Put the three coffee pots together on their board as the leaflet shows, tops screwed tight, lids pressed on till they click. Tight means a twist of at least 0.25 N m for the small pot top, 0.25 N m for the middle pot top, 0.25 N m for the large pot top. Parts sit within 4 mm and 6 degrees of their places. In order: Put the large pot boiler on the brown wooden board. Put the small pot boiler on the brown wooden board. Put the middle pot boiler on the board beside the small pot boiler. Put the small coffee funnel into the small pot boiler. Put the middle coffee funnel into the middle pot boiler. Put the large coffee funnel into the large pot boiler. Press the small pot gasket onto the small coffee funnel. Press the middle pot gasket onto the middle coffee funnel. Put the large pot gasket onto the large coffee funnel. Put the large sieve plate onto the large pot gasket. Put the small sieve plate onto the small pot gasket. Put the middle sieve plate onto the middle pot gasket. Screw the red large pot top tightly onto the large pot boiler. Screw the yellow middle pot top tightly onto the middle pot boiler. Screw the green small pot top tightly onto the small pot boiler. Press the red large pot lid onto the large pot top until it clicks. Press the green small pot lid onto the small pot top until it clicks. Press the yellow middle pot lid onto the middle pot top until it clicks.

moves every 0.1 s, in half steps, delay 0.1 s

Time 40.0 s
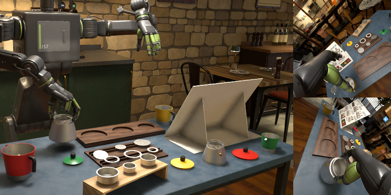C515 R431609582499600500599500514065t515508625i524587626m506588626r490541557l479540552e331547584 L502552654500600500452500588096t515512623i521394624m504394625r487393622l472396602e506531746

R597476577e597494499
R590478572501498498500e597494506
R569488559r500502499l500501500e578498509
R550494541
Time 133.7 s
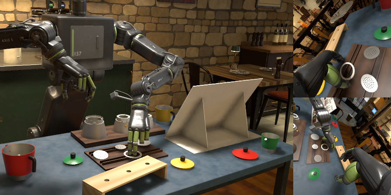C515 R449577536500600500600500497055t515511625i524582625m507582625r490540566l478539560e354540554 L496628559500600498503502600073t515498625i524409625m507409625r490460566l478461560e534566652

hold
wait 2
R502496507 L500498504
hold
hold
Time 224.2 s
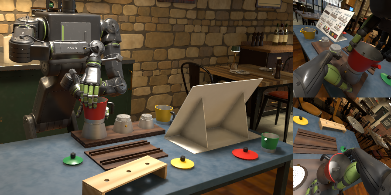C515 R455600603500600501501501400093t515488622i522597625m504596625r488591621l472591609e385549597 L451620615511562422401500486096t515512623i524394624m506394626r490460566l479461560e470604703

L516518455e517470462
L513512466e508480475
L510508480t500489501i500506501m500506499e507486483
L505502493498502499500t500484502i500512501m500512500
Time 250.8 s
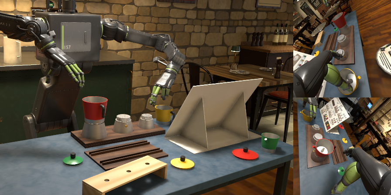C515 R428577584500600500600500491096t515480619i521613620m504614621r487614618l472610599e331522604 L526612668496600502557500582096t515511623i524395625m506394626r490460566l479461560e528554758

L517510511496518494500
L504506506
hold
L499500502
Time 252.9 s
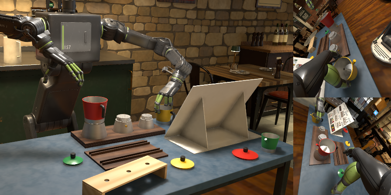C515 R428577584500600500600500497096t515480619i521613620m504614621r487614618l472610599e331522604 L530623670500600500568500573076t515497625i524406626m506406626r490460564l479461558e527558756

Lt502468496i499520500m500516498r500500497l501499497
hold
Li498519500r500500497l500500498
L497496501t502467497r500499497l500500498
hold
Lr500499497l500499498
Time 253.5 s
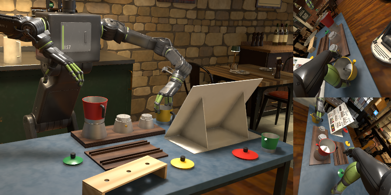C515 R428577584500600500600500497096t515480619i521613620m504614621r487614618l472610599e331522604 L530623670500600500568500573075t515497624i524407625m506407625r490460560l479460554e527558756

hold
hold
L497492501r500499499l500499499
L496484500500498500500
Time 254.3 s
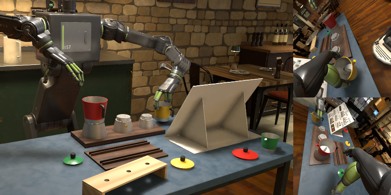C515 R428577584500600500600500497096t515480619i521613620m504614621r487614618l472610599e331522604 L528617668500600500565500576075t515497624i524407625m506407625r490458556l478458551e528555756

L442426441501464498500
L434428433500458500500
L429440429500456500500
L426456426500456500500e506492429
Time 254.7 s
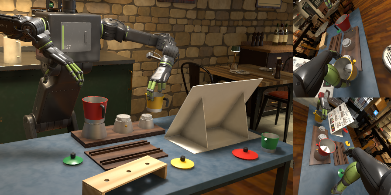C515 R428577584500600500600500497096t515480619i521613620m504614621r487614618l472610599e331522604 L516602655500600500542500591075t515497624i524407625m506407625r490458556l478458551e529552752

L422474420500456500500e502498413
L419488417498458499500e493506396
L418496418498458499500
L423500423498460499500
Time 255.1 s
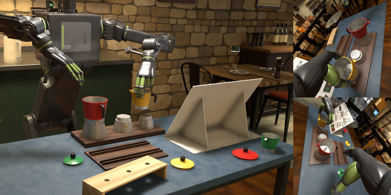C515 R428577584500600500600500497096t515480619i521613620m504614621r487614618l472610599e331522604 L496596635500600500508500600075t515497624i524407625m506407625r490458556l478458551e528552727

L440506440498468499500
L457508457497478501500
L478510479499486502500
L491508494500494500500
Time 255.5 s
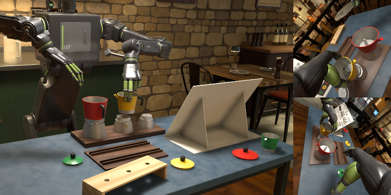C515 R427577584500600500600500497096t515480619i521613620m504614621r487614618l472610599e331522604 L485597623500600500488500599075t515497624i524407625m506407625r490458556l478458551e524555714

hold
hold
hold
hold
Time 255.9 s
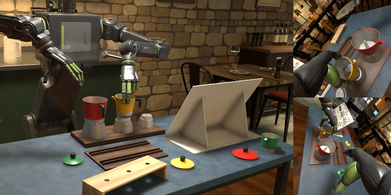C515 R427577584500600500600500497096t515480619i521613620m504614621r487614618l472610599e331522604 L484598622500600500486500599075t515497624i524407625m506407625r490458556l478458551e523556712

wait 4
L500498504
L502498505
hold
hold
hold
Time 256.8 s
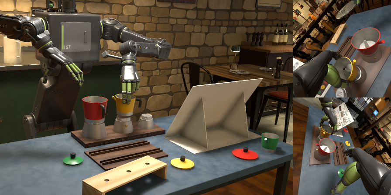C515 R427577584500600500600500497096t515480619i521613620m504614621r487614618l472610599e331522604 L484599623500600500486500599075t515497624i524407625m506407625r490458556l478458551e523556712

L499500502
L499502504
L496504505499500497500
L496508505
L496510505498500499500
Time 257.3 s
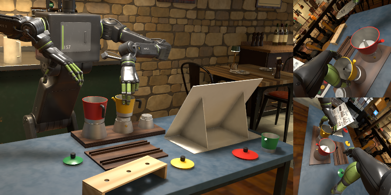C515 R427577584500600500600500497096t515480619i521613620m504614621r487614618l472610599e331522604 L484600623501600499486501599075t515497624i524407625m506407625r490458556l478458551e523557712

L498510506
L500510504
L501510503
L501508503
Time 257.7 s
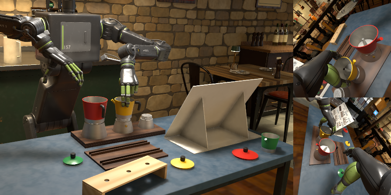C515 R427577584500600500600500497096t515480619i521613620m504614621r487614618l472610599e331522604 L483603623501600499486501599075t515497624i524407625m506407625r490458556l478458551e523559713

L501504503500502500500
L501504503500516500500
L503502503500532500500e510484513
L503504503502554501500e515464512
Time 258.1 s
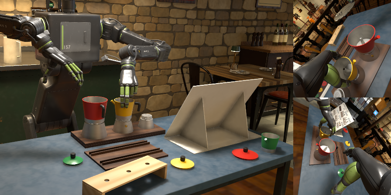C515 R427577584500600500600500497096t515480619i521613620m504614621r487614618l472610599e331522604 L483603623501600498494502600075t515497624i524407625m506407625r490458556l478458551e523559713

L500504504502574501500e516438504
L502504505502580501500e510446497
L503502503500576500500
L501502503499572502500
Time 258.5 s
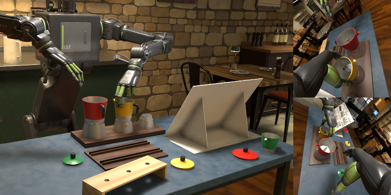C515 R427577584500600500600500497096t515480619i521613620m504614621r487614618l472610599e331522604 L483603623501600498545501589075t515497624i524407625m506407625r490458556l478458551e526548715

L501502503501574503500e485508466
L501502503502584501500
L499502502500592500500
L499502502500600500500
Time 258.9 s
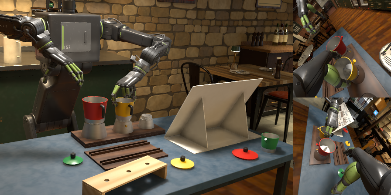C515 R427577584500600500600500497096t515480619i521613620m504614621r487614618l472610599e331522604 L484603623499600498591501542075t516497624i524407625m506407625r490458556l478458551e521551705

L499502502502608501500e434494399
L499502502502612501500
L499500502500610500500
L499500502500586500500
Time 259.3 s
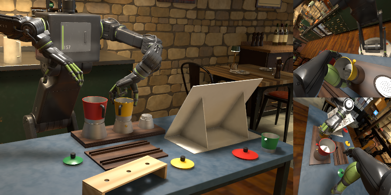C515 R427577584500600500600500497096t515480619i521613620m504614621r487614618l472610599e331522604 L484604623498600499596501473075t516497624i524407625m506407625r490458556l478458551e510550689

L499500502502558501500
L499500504500532500500
L499500504500514500500
hold
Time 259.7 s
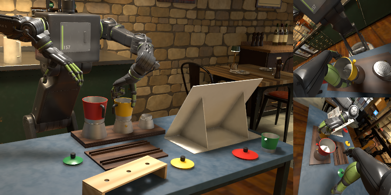C515 R427577584500600500600500497096t515480619i521613620m504614621r487614618l472610599e331522604 L484604622498600500579501439075t516497624i524407625m506407625r490458556l478458551e498548678

hold
L499496504t500470498i499516501m500513500r499499500
L499494504500502500500t500487500i499507501m500506500r500499500
L499490504t500501500i500499500m500499500r500501500
L499488504500498500500t500503500i500498500m500498500r500501500
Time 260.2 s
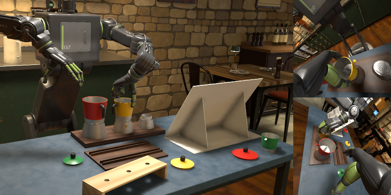C515 R427577584500600500600500497096t515480619i521613620m504614621r487614618l472610599e331522604 L484603622498600500579501438076t515497624i524406625m506406625r490457556l478458551e497548677

Lt500504500i500496500m500496500
L500492506t500512499i499492500m500487500r500501502l500501502
Lt500514498i499491499r500501506l500501503
Lt500509499i499495500m500494500r500501506l501503504
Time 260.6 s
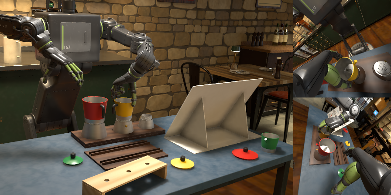C515 R427577584500600500600500497096t515480619i521613620m504614621r487614618l472610599e331522604 L484602622498600500579501439094t515507624i524399625m506397626r490459557l478459552e498548678

Li500497499r500501504l501501505
Rl500502498 Lt500499501r500500502
Rt501501500i500499500r500498500 Li500499500r500500502l500500503
Rt500503502i501497502m501498501r500477503l500493504 Lr500500502
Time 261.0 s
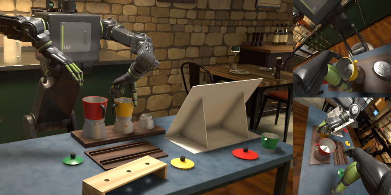C515 R427577584500600500600500497096t515480619i521613620m504614621r487614618l472610599e331522604 L484602622498600500579501439096t516512623i523397625m506395626r490460562l479461557e498548678

Rt500506503i502495503m502495503r501445491l502465507 Lr500500502l500500502
Rt500507504i502494504m502493504r502431462l505436488 Lr500500502
Rr502452450l506439460
Rr502480458l505466456
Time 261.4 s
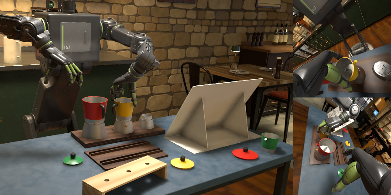C515 R427577584500600500600500497096t515485622i523609623m506610624r488560609l474572607e331522604 L484602622498600500579501439096t516512623i523395625m506395626r490460565l478461559e498548678

Rr501497481l502492472
hold
R502498505r500500498
R511500511l500500498 L499492504
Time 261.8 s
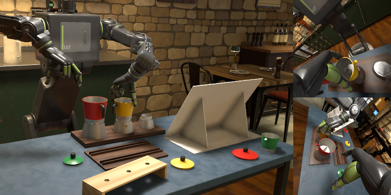C515 R427577584500600500600500497096t515488623i523604625m506607625r490540567l479538563e331522604 L484602622498600500579501439096t516512623i523395624m506395626r490460566l478461560e498548678

R522504520t500501500i500501500m500499500l500501497 L500486504
R543510534499502502500l500500498 L503476508500498500500
R563516548499504502500l500501499e559474482 L509466514500492500500
R582520560500506500500e578468481 L525462529500476500500e549482541
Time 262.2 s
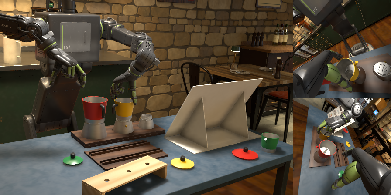C515 R434579589500600500600500496096t515489623i523605625m506606625r490540566l479538560e339519601 L484599623498600500580501440096t516511623i523395624m506395626r490460566l478461560e500546679

R592520566e593470483 L542464547500458500500e575486570
R596524572498504499500 L561468565500440500500e595492604
R594524571498506499500 L573472578500428500500
R593522571501506498500 L579472585500422500500
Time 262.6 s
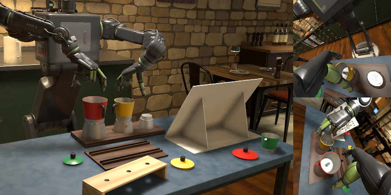C515 R452584600499600500600501493096t515489623i523605625m506606625r490540566l479539560e355513599 L492592631499600500594501465096t516511623i523395624m506395626r490460566l478461560e515544693

R591522568501506498500 L576474586500420500500
R588524567499506497500e613502512 L577474584500420500500
R582524560e607506518 L577474582502420501500
R565524547500504500500 L576474581502420501500
